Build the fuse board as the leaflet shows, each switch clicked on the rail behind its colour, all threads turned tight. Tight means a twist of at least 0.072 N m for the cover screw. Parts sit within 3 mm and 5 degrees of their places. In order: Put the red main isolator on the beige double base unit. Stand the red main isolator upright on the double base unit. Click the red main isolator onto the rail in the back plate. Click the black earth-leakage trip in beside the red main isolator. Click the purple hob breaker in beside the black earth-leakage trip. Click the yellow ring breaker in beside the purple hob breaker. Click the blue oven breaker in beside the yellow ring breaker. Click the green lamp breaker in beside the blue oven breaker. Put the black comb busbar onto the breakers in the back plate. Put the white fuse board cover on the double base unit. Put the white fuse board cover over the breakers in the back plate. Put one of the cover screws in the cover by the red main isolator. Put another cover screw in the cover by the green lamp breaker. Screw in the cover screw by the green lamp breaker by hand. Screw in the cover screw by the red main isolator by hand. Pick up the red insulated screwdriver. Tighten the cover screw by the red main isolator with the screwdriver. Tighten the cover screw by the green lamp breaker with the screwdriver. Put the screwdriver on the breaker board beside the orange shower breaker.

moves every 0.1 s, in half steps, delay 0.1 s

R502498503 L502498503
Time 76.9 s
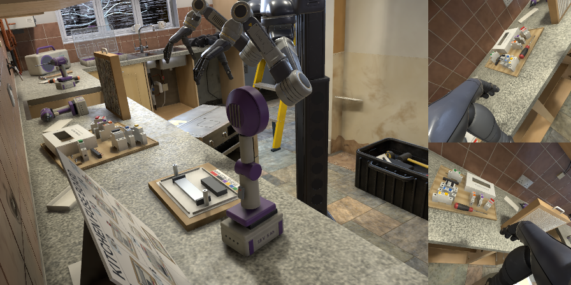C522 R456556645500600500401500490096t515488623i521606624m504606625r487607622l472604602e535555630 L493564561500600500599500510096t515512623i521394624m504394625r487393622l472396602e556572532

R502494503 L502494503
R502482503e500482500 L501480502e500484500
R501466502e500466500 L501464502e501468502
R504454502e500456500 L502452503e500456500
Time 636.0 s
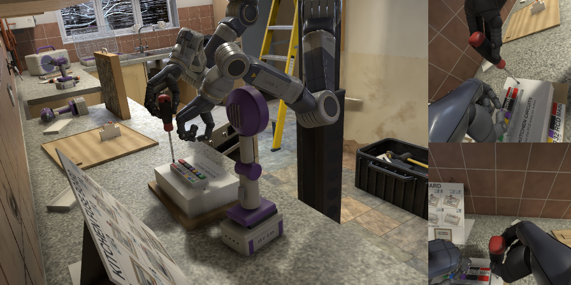C522 R459567482514582445403499474025t515528624i520568625m504568625r487563622l472565609e476564586 L479585463500600500598500478000t518463606i519443608m506457574r490460566l479461559e562576481

R506510501503534501500
R506508501503536501500
R504506502502528499500
R502508503502514499500
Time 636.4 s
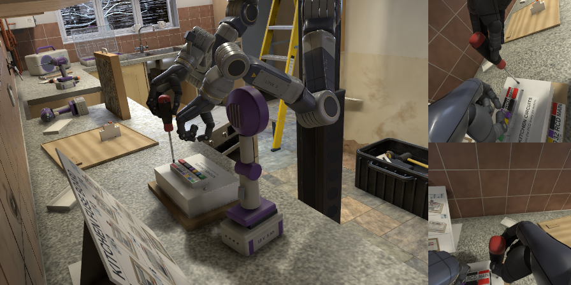C522 R460567482501583444400499497025t515528624i521568625m504568625r487563622l472565609e479563581 L479585463500600500598500478000t518463606i519443608m506457574r490460566l479461559e562576481

hold
hold
hold
R501508502500510500500
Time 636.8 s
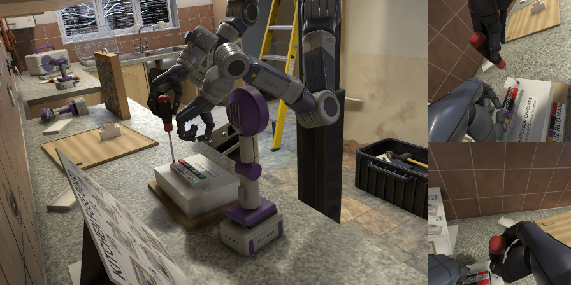C522 R459567482499583444400499501025t515528624i521568625m504568625r487563622l472565609e480563580 L479585463500600500598500478000t518463606i519443608m506457574r490460566l479461559e562576481

R504508502502524499500
R506508501502534499500
R506508501502536499500
R506508501502536499500
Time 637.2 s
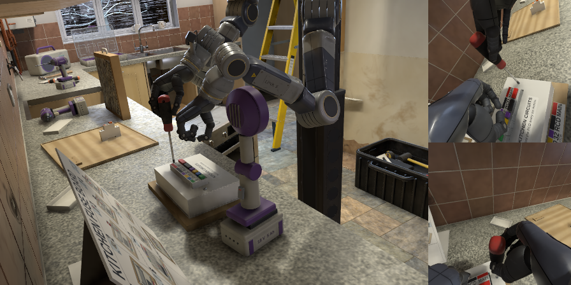C522 R459567482490582444401499516025t515528624i521568625m504568625r487563622l472565609e482562575 L479585463500600500598500478000t518463606i519443608m506457574r490460566l479461559e562576481

R506508501503538501500
R504508502503530501500
R501508502500514500500
hold
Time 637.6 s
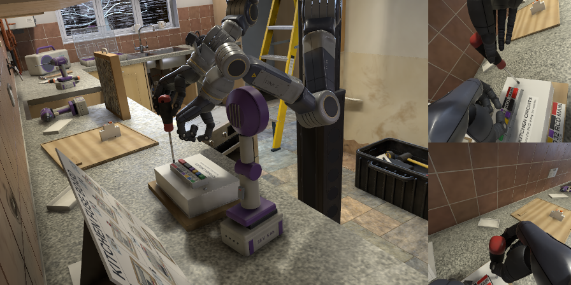C522 R460567482476583449409499541025t515528624i521568625m504568625r487563622l472565609e486558567 L479585463500600500598500478000t518463606i519443608m506457574r490460566l479461559e562576481

R500508504
hold
R499498503500496500500
R499496503502488499500
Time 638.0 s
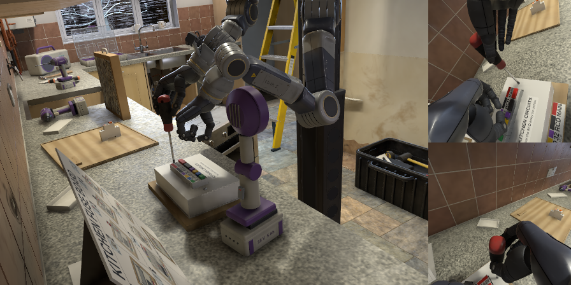C522 R460567482476582448409499541025t515528624i521568625m504568625r487563622l472565609e486558567 L479585463500600500598500478000t518463606i519443608m506457574r490460566l479461559e561576481

R500492504502488499500t502527490m500491497
R502484506
R500482504500490500500
R499488503500476500500
